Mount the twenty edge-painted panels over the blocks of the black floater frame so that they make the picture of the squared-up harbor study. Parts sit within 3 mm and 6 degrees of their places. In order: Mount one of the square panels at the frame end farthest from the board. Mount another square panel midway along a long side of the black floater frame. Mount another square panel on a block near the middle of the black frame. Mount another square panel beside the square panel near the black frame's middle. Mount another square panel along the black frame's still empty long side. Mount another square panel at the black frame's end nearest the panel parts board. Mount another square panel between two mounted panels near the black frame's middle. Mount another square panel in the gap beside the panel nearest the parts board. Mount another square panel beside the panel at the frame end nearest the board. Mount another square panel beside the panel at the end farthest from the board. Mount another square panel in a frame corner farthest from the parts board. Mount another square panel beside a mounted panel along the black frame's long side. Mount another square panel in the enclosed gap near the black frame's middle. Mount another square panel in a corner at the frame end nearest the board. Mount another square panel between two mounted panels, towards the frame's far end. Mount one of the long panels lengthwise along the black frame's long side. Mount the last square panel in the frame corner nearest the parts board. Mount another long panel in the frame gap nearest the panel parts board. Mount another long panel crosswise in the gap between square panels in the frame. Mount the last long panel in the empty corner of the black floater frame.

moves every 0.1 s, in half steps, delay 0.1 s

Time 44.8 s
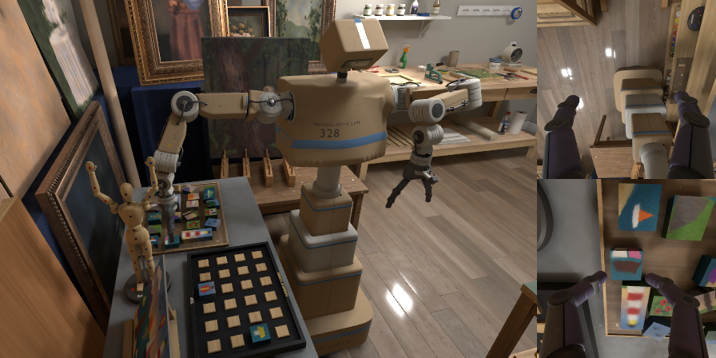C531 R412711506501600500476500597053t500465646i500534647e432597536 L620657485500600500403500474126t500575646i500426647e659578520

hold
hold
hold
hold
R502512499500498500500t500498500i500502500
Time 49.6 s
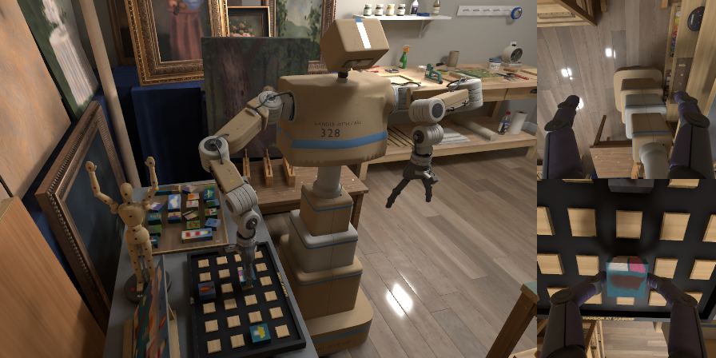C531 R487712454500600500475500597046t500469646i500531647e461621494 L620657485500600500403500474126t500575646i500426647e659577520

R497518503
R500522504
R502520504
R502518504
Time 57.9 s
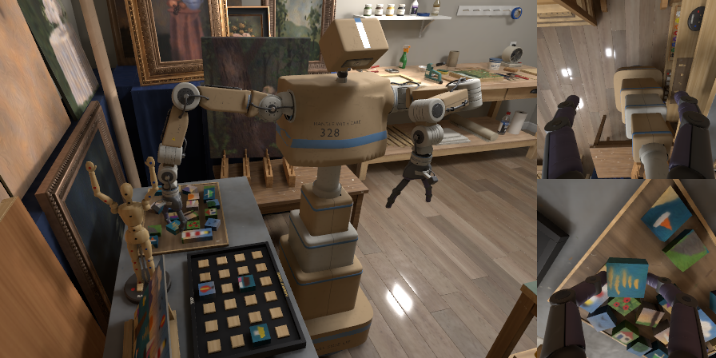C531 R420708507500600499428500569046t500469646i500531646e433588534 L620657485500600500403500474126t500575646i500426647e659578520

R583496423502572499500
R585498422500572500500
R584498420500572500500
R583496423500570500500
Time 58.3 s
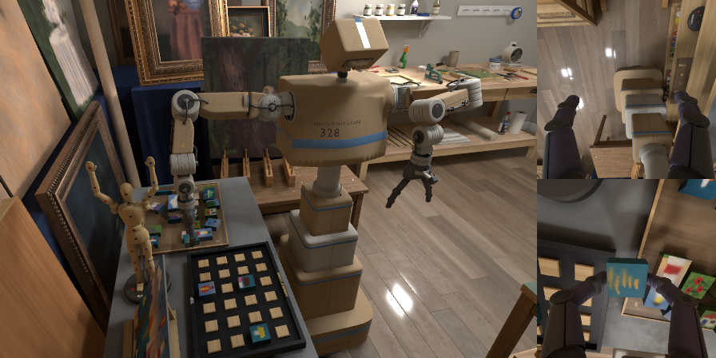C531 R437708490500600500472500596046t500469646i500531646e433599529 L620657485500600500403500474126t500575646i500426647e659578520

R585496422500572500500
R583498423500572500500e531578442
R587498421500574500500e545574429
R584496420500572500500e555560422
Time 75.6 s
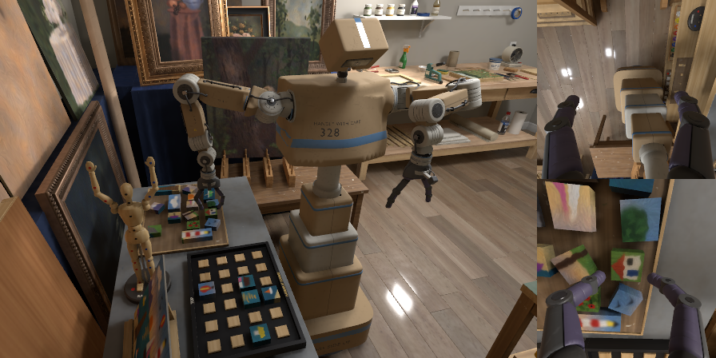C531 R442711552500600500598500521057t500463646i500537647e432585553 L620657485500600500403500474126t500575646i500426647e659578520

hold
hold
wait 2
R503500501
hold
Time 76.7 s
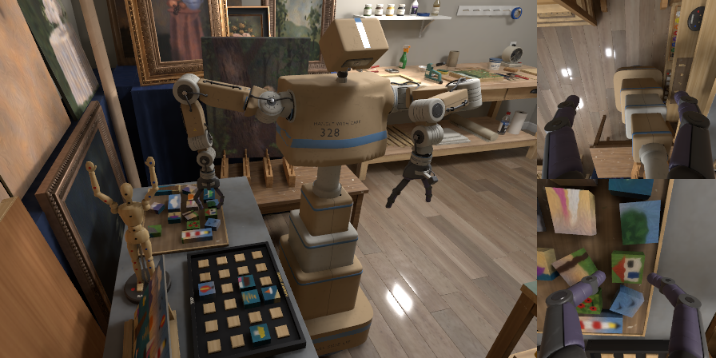C531 R442713552500600500598500521057t500463646i500537647e431587551 L620657485500600500403500474126t500575646i500426647e659578520

R503534503e495542454
R502532504e497540460
R502520504e499528470
R501510502e501518478
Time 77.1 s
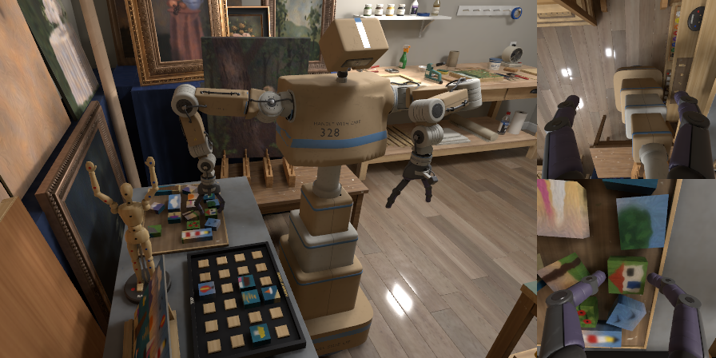C531 R442720552500600500598500521057t500463646i500537647e431595543 L620657485500600500403500474126t500575646i500426647e659577520

R501504502
R501500502
hold
hold
hold
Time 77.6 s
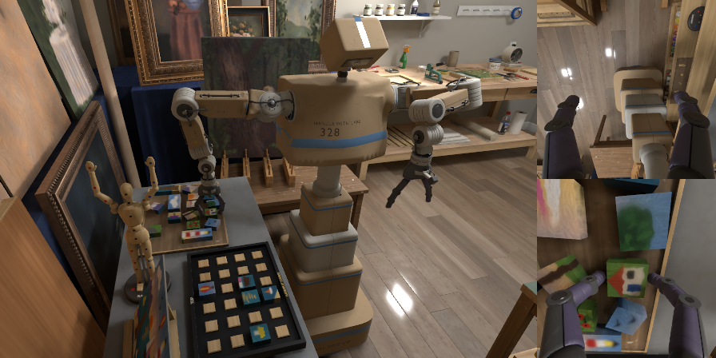C531 R442720552500600500598500521057t500463646i500536647e431596541 L620657485500600500403500474126t500575646i500426647e659577520

Rt500505500i500495500
hold
Rt500505500i500495500
Rt500505500i500495500
Rt500501500i500498500
Rt500504499i500493498
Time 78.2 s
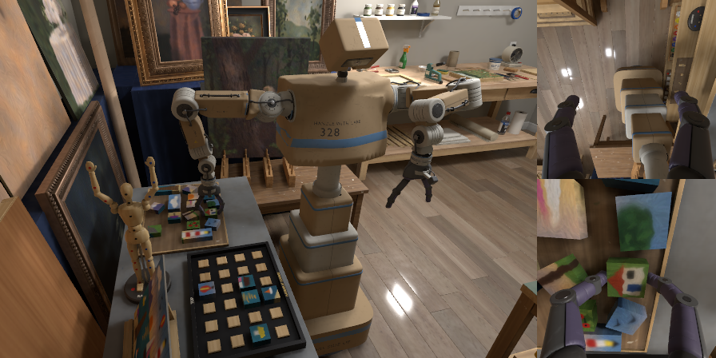C531 R442720552500600500598500521048t500468646i500533647e431596541 L620657485500600500403500474126t500575646i500426647e659577520

Rt500507498i500488497
Rt500509498i500486497
R501496502t500509498
R503488501t500510498i500486497
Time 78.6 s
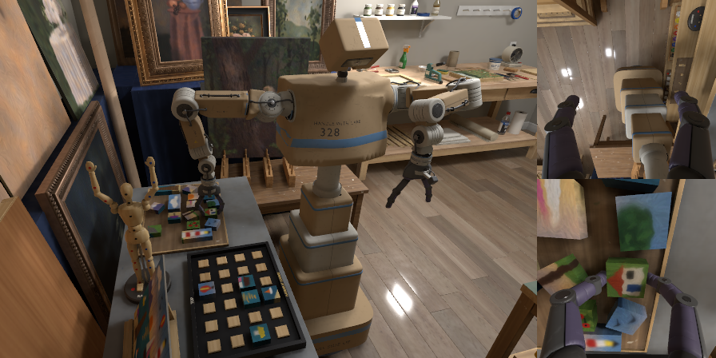C531 R442720552500600500598500521046t500469646i500531646e431596541 L620657485500600500403500474126t500575646i500426647e659577520

R503478503
R502466504e502466510
R502458499e505458511
R511456482
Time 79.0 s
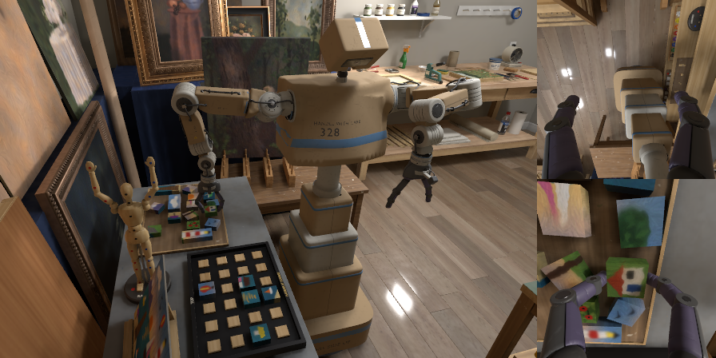C531 R442714552500600500598500521046t500469646i500531646e431589544 L620657485500600500403500474126t500575646i500426647e659578520

R525460458
R537470432
R550480411499498498500
R556490400
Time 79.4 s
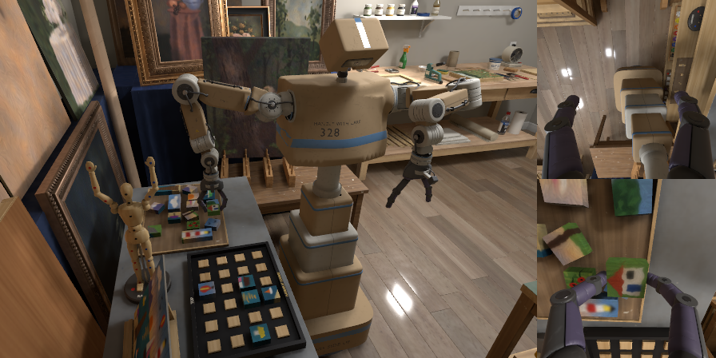C531 R450708538500600500598500522046t500469646i500531646e432584544 L620657485500600500403500474126t500575646i500426647e659578520

R558496397500498500500
R559498394
R560498391500498500500
R558504395500496500500
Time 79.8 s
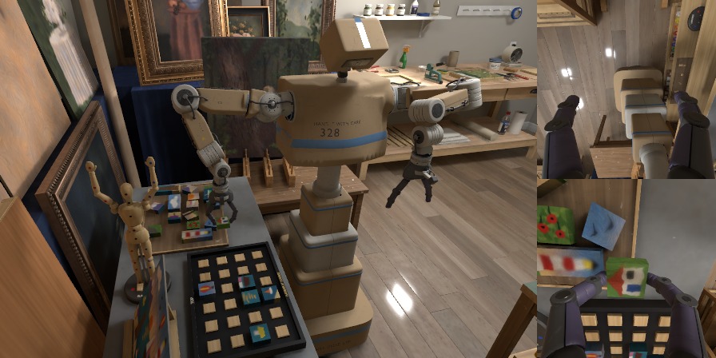C531 R462708515501600500597499523046t500469646i500531646e432595535 L620657485500600500403500474126t500575646i500426647e659578520

R557510393
R558514395
R555512403501498502500
R545508425e537552437
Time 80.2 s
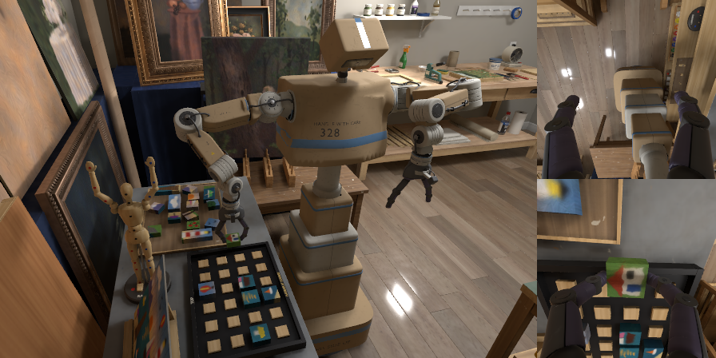C531 R474711493501600500597499525046t500469646i500531646e438612520 L620657485500600500403500474126t500575646i500426647e659578520

R533504448e530526451
R517500475
R506498493498498501500
R501498502
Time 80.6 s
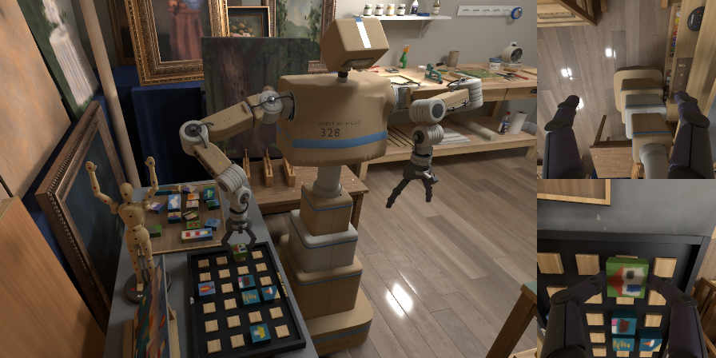C531 R479712485500600500597500525046t500469646i500531646e442616514 L620657485500600500403500474126t500575646i500426647e659577520

hold
R502500504
R500510504
R498520505
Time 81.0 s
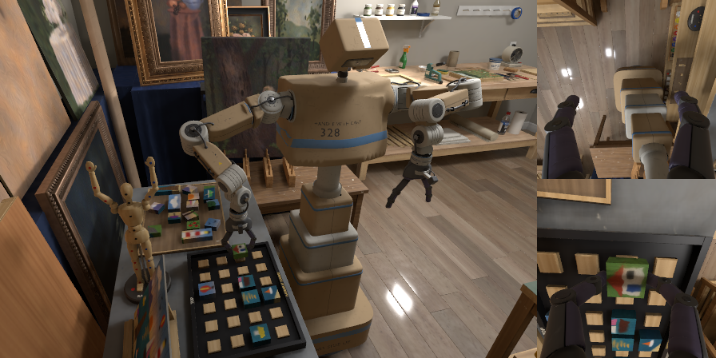C531 R479714485500600500597500526046t500469646i500531646e442616514 L620657485500600500403500474126t500575646i500426647e659577520

R498524505
R500522504
R502516504
R501512502
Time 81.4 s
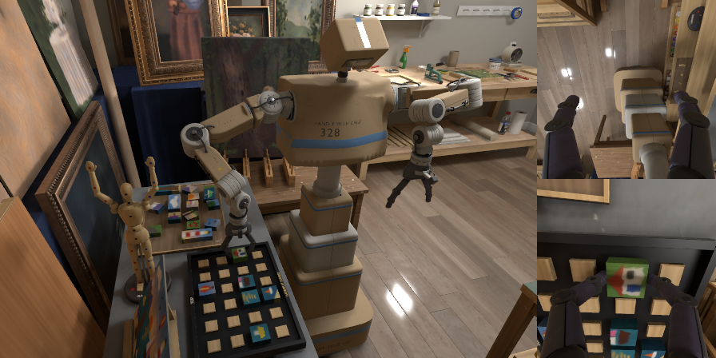C531 R478719486500600500597500526046t500469646i500531646e443619513 L620657485500600500403500474126t500575646i500426647e659577520

R501506502
hold
hold
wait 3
R501494502
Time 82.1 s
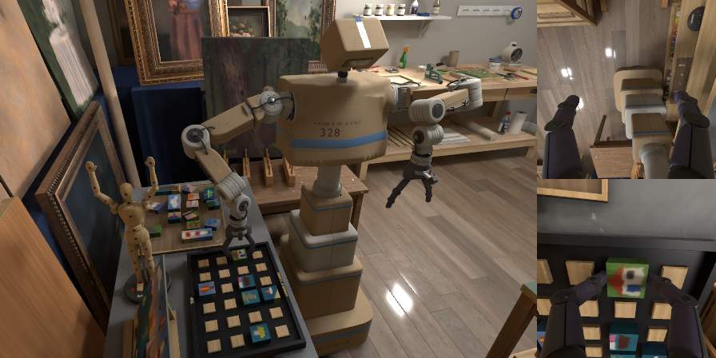C531 R478720486500600500597500526046t500469646i500531646e443619513 L620657485500600500403500474126t500575646i500426647e659577520

hold
R501496502
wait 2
Rt500505499i500493499
R501496502t500501500i500500501
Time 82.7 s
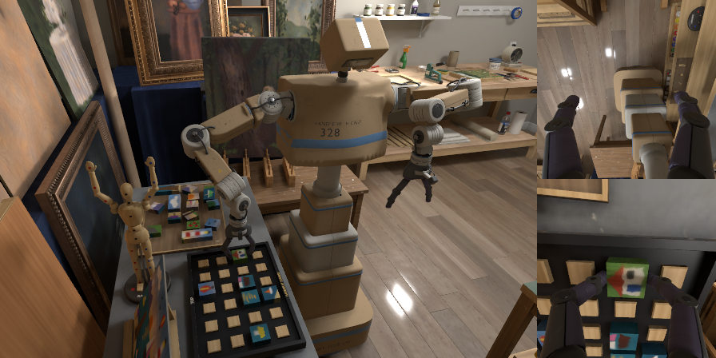C531 R478719486500600500597500526046t500469646i500531646e443619513 L620657485500600500403500474126t500575646i500426647e659577520

R501488502t500498500i500502500
R501480502t500496500i500504500
R502470504t500495500
R499462507
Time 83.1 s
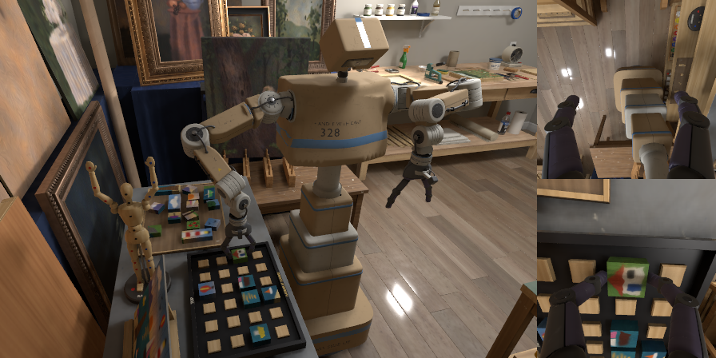C531 R478717486500600500597500526052t500466646i500535647e442618514 L620657485500600500403500474126t500575646i500426647e659577520

R488458521501500502500
R474462540503502501500
R457472566504502500500
R443484583507502501500
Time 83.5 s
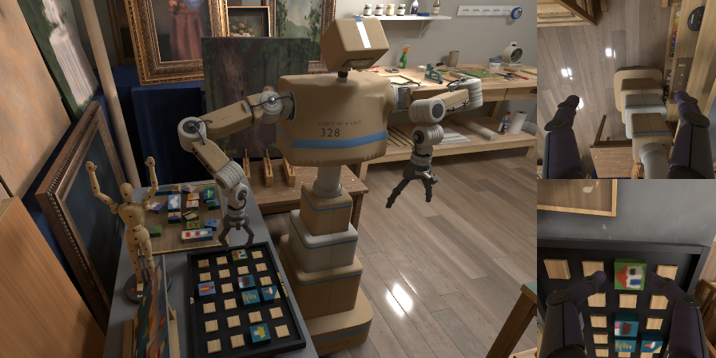C531 R474709491500600501597500525056t500463646i500536647e437610521 L620657485500600500403500474126t500575646i500426647e659577520

R433492594507502501500
R431496599507502501500
R433498599505502502500
R433498599505502502500
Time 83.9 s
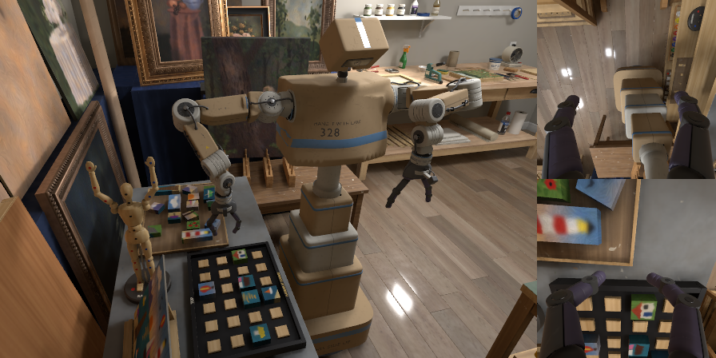C531 R460709511498600506597500524056t500463646i500536647e432597533 L620657485500600500403500474126t500575646i500426647e659577520

R431496599507502501500e496446548
R430496598507504501500e499452542
R431498599507504501500e501458537
R431498599507502501500
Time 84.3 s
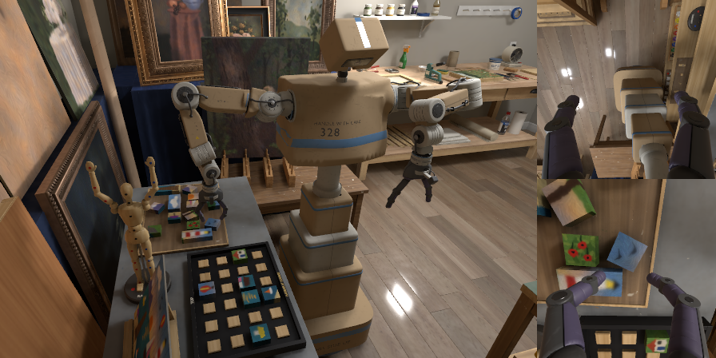C531 R445709532497599511598500522056t500463646i500536647e432587542 L620657485500600500403500474126t500575646i500426647e659578520

R431498599507502501500
R432502597505502502500
R435508593505502502500
R436510591505502502500
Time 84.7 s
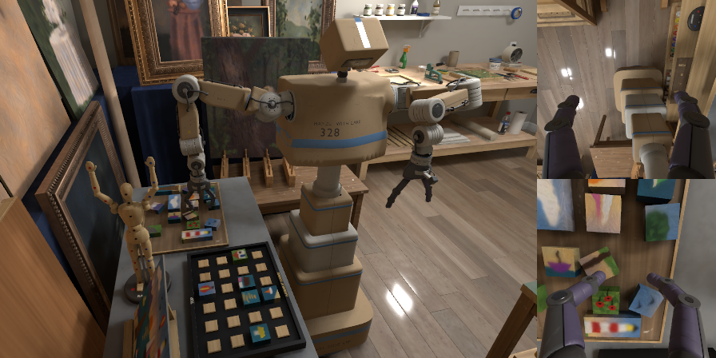C531 R430709553497599515598500520056t500463646i500536647e432584545 L620657485500600500403500474126t500575646i500426647e659578520

R452508572505502502500
R465504553
R483502530
R494498511
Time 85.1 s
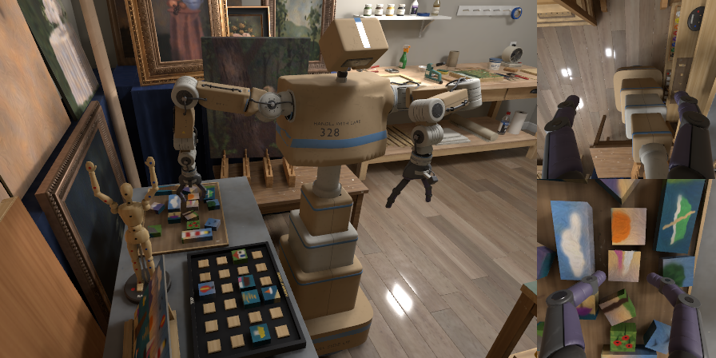C531 R420711566496598518598500519056t500463646i500536647e432587544 L620657485500600500403500474126t500575646i500426647e659578520

hold
hold
R503514501
R503528501
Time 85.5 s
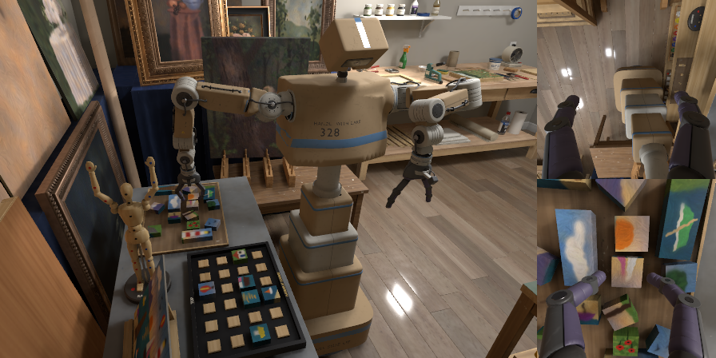C531 R419712567496598518598500519056t500463646i500536647e431589544 L620657485500600500403500474126t500575646i500426647e659578520

R503534501e498546470
R503530501e500540467
R502522504e501532478
R502512504501502502500e500518491
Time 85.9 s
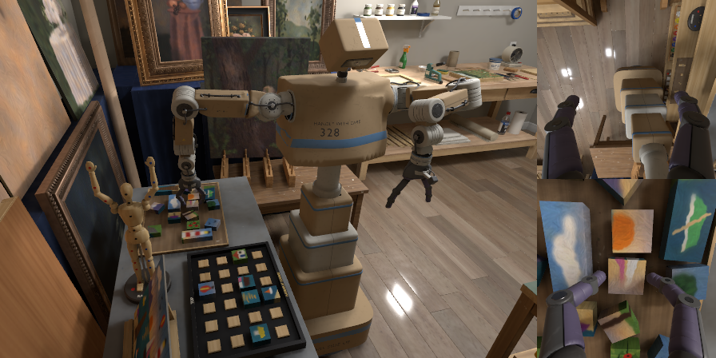C531 R420719566496598518598500519056t500463646i500536647e431597538 L620657485500600500403500474126t500575646i500426647e659578520

Re501508493
R503498501500500500500
hold
hold
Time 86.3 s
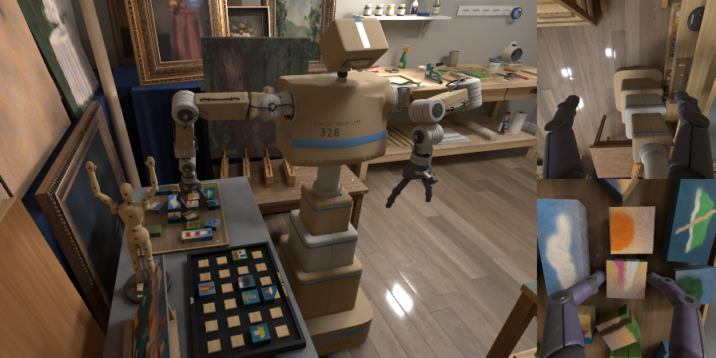C531 R420720567496598519598500518056t500463646i500536647e431598538 L620657485500600500403500474126t500575646i500426647e659578520

Rt500505500i500495500
hold
Rt500505500i500495500
Rt500505500i500494500
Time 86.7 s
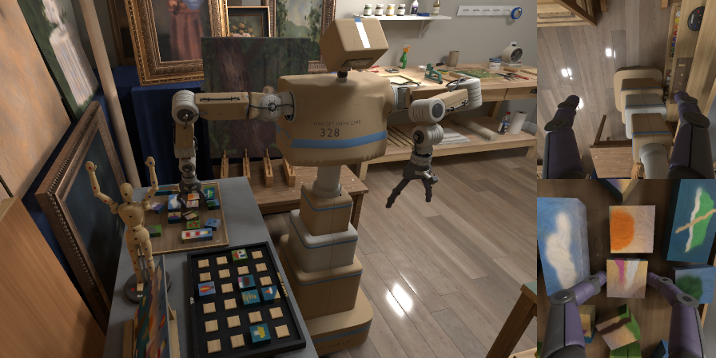C531 R420720567496598519598500519047t500468646i500532647e431598538 L620657485500600500403500474126t500575646i500426647e659578520

Rt500503499i500495499
Rt500506498i500490497
Rt500509498i500485496
Ri500486497
R502496504t500510498
R502488504
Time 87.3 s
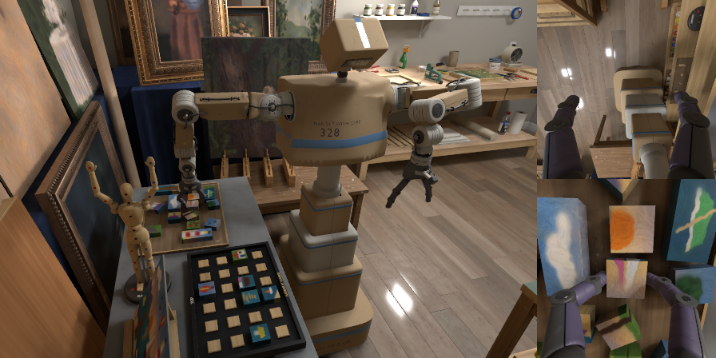C531 R420720567496598519598500519046t500468646i500531647e431598538 L620657485500600500403500474126t500575646i500426647e659578520

R501478502
R501466502
R502458499500502500500e503462503
R511456480500508500500e506452504
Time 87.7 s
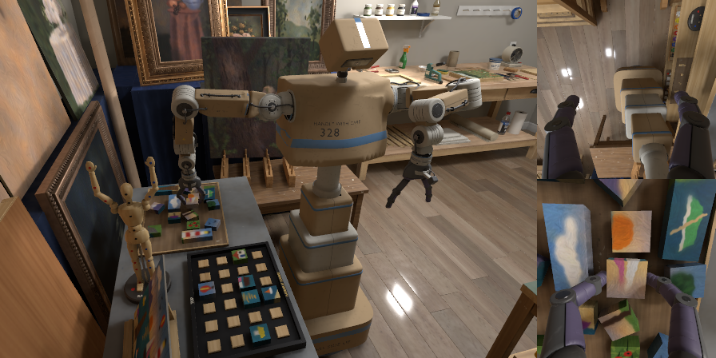C531 R420714566496598519598500518046t500469646i500531647e432591539 L620657485500600500403500474126t500575646i500426647e659577520

R520460456500516500500
R531472429499526498500
R539484407499534498500
R545492396500540500500
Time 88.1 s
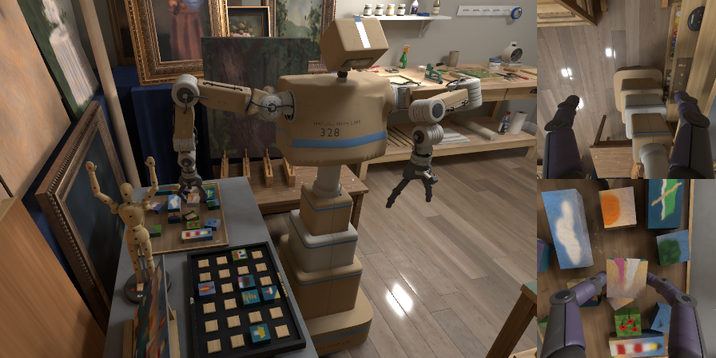C531 R427708549501598519600500496046t500469646i500531647e433583540 L620657485500600500403500474126t500575646i500426647e659578520

R547496391500542500500
R547498391500540500500
R549498390500540500500
R548496393500540500500
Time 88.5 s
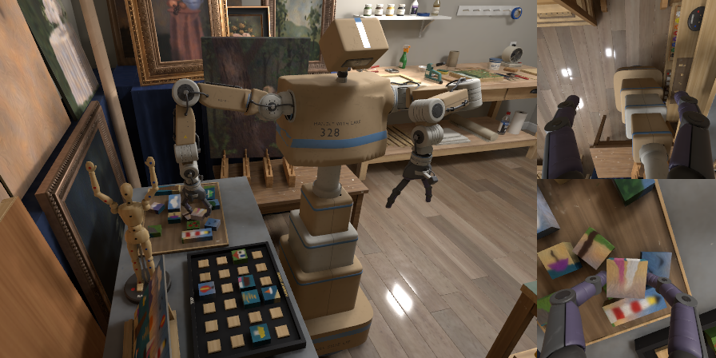C531 R436708528505598518596501470046t500469646i500531647e433587537 L620657485500600500403500474126t500575646i500426647e659577520

R548498393499542498500
R547498391500542500500
R549498390500542500500
R549496390500540500500
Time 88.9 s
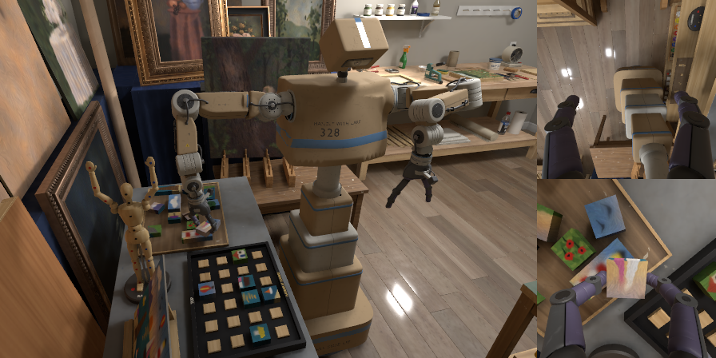C531 R446708504511598516582500443046t500469646i500531647e433599530 L620657485500600500403500474126t500575646i500426647e659577520

R548496393498540501500
R549498390498542501500
R548500393498542501500e538564430
R549504394500540500500e551552420
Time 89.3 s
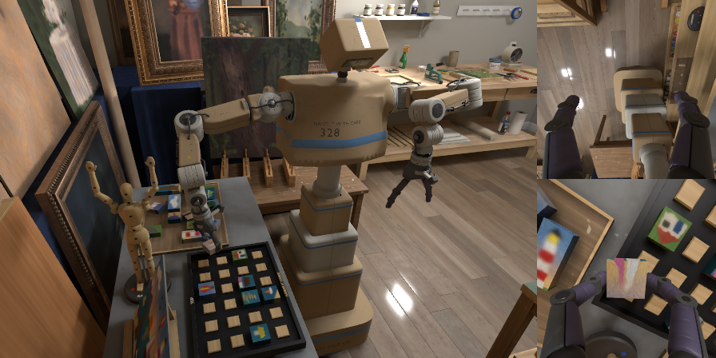C531 R457708481516598512561500421046t500469646i500531647e439613518 L620657485500600500403500474126t500575646i500426647e659578520

R550508392500540500500e564544414
R551514394498540501500e572534412
R545514401499538503500e581520417
R533508419499530503500e578512430
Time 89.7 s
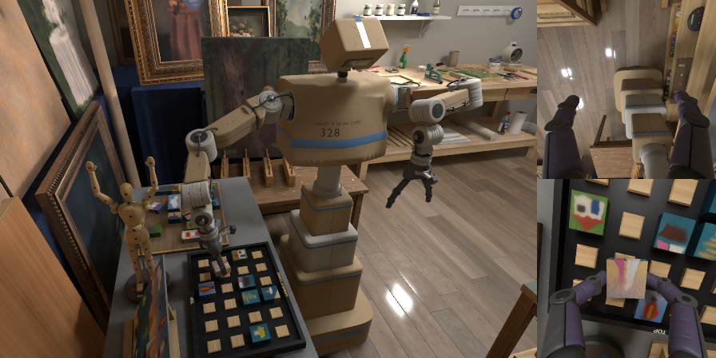C531 R467711458519598508535501406046t500469646i500531647e453620500 L620657485500600500403500474126t500575646i500426647e659577520

R525504443496522502500
R512500473496512502500
hold
hold
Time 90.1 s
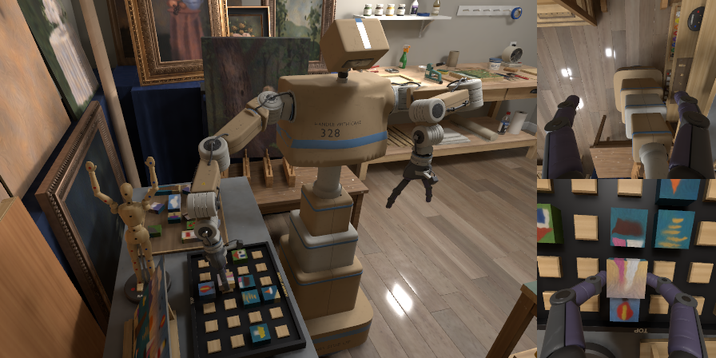C531 R470712449519598505525500403046t500469646i500531647e461621494 L620657485500600500403500474126t500575646i500426647e659577520

hold
hold
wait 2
R502498505
hold
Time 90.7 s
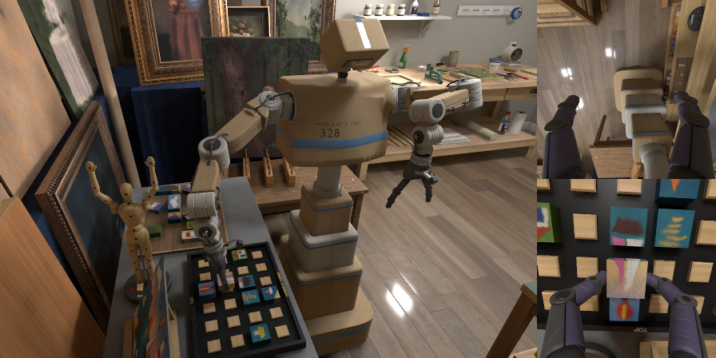C531 R470712449519598505525500403046t500469646i500531647e461621494 L620657485500600500403500474126t500575646i500426647e659577520

R502496505
hold
hold
R505506506
R505516506
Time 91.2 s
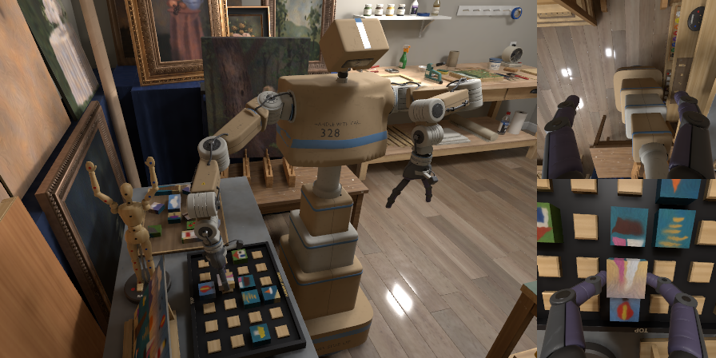C531 R471714450519598505526500403046t500469646i500531647e461621495 L620657485500600500403500474126t500575646i500426647e659577520

R505520506
R504520505
R503516503
R502512504
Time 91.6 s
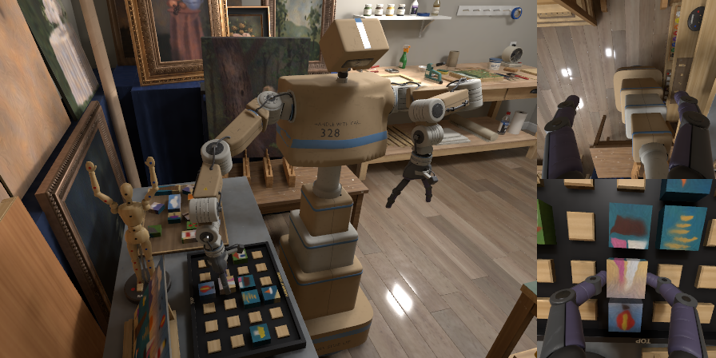C531 R471718449519598505525500403046t500469646i500531647e463624494 L620657485500600500403500474126t500575646i500426647e659577520

hold
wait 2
R502496505
Rt500507499i500490498
Rt500502500i500496500
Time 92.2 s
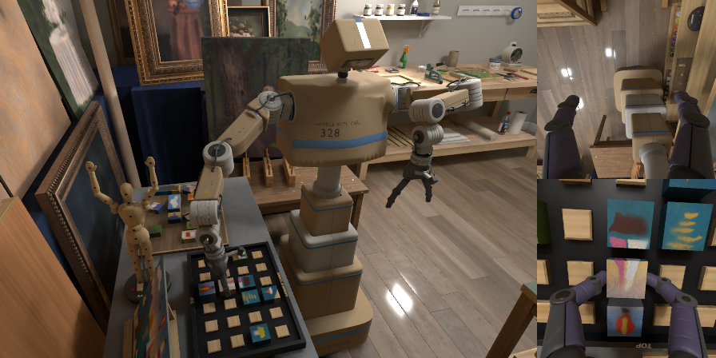C531 R471719450519598505526500403046t500468646i500531647e464625493 L620657485500600500403500474126t500575646i500426647e659577520

Rt500499500i500501500
R502488504t500497500i500503500
R502478504t500496500i500505500
R502468505
R502462510t500498500
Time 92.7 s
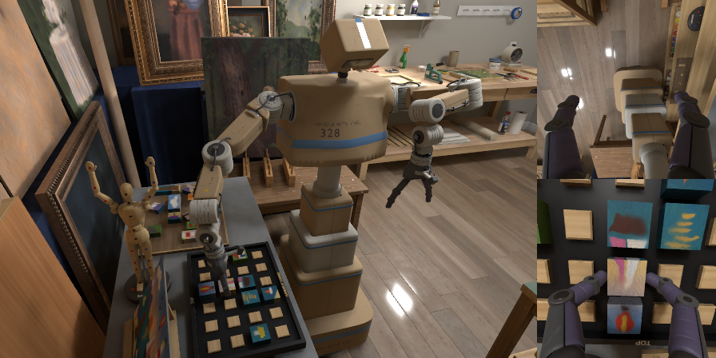C531 R471717449518598505525500403054t500465646i500535647e462623494 L620657485500600500403500474126t500575646i500426647e659577520

R497458528501500502500
R492460554e440472547
R480470586499502503500e420468571
R472484607499502503500e422466584
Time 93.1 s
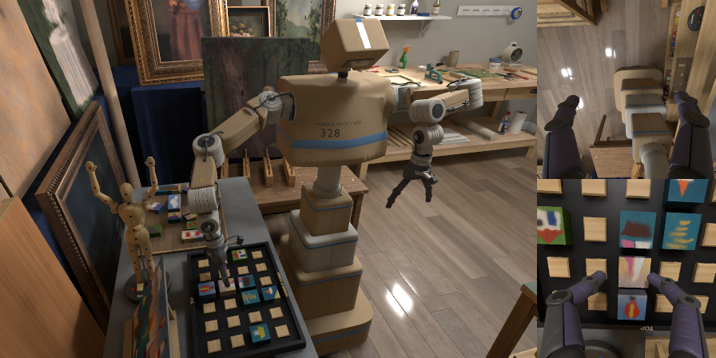C531 R469709457517598504525500403057t500463646i500536647e449617505 L620657485500600500403500474126t500575646i500426647e659577520

R463492616500502504500
R454496617500502504500
R445496615500500504500
R437496608500500504500
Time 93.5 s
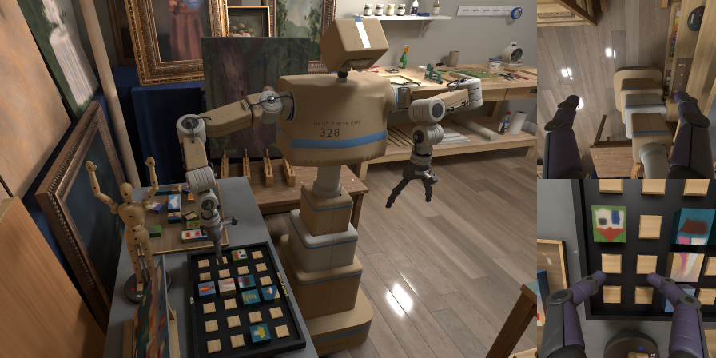C531 R460708480513599503524500403057t500463646i500536647e436607523 L620657485500600500403500474126t500575646i500426647e659577520

R427496601500502504500
R420496595500502504500
R413496588498500505500
R403496581498500505500
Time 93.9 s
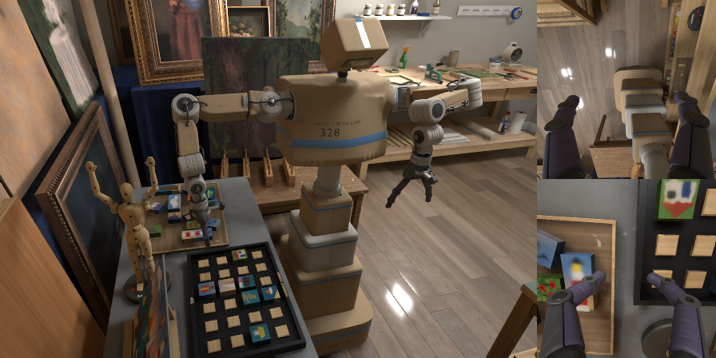C531 R443708501509600503523501403057t500463646i500536647e432594536 L620657485500600500403500474126t500575646i500426647e659577520

R399496568498502505500
R393496560499502507500
R391498550499502507500
R386502543499502507500
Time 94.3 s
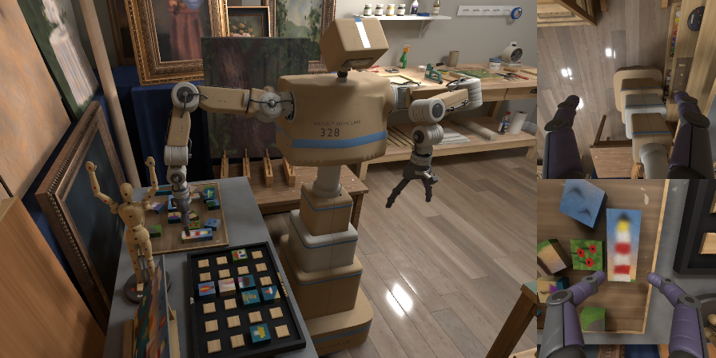C531 R421708514505600501522500402057t500463646i500536647e432589540 L620657485500600500403500474126t500575646i500426647e659577520

R387506536
R390510528498500505500
R412508518499500507500
R435504512
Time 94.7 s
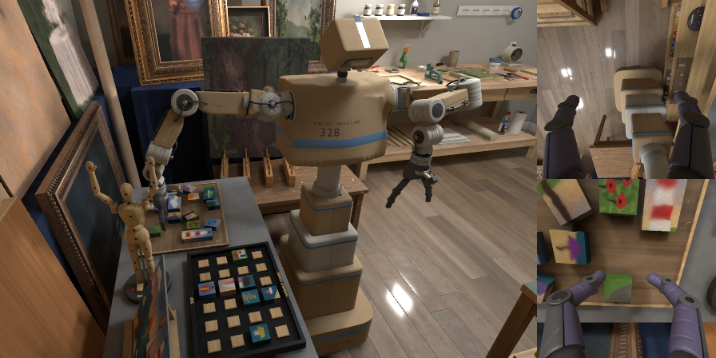C531 R397710521502600501522500402057t500463646i500536647e432597536 L620657485500600500403500474126t500575646i500426647e659578520

R468500506
R490498502
hold
hold
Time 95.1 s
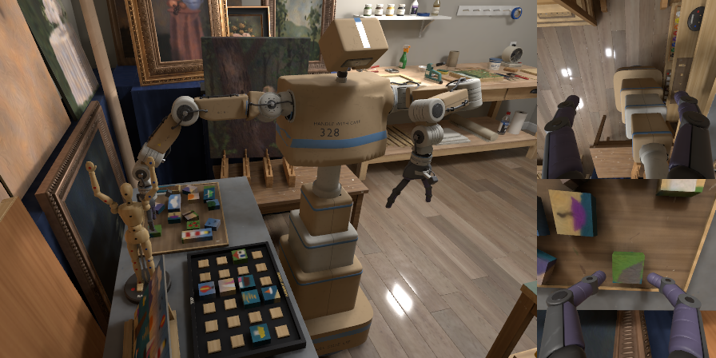C531 R390711521500600501521501402057t500463646i500536647e432600535 L620657485500600500403500474126t500575646i500426647e659578520

hold
hold
R501498502
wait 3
R503514501
